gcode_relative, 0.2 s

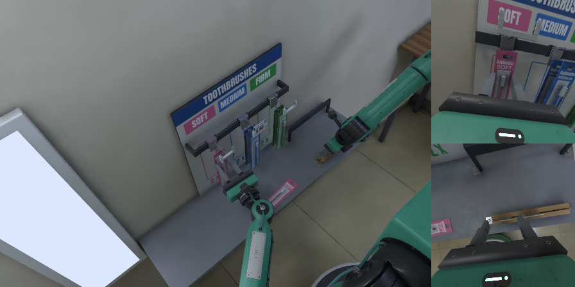R 526 -224 74, 38 0 -93, 0 -100 0, 64. L 646 194 259, 99 -8 11, -8 -100 0, 35. Base. Camera 96 508 1217, 53 -29 -80, -61 -78 -13

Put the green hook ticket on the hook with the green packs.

T1 G91 G1 X3.5 Y0.4 Z-16.8 A-0.1 B0.1 C0.2 S60.8
T2 G91 G1 X0.3 Y0.2 Z-0.2
